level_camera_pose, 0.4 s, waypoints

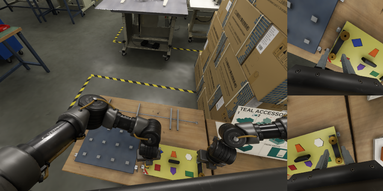R 314 742 138, 0 100 0, 98 0 -22, 40. L 23 743 154, 0 100 0, 100 0 8, 40. Base. Head -6 52. Camera 816, 0 78 62, 100 0 0
R578685284500600500598500478040 L506686288500600500600500508040 B500500500 E500500

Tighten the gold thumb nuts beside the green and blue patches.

R577685278500600500575500566040 L507685294500600500555500584040
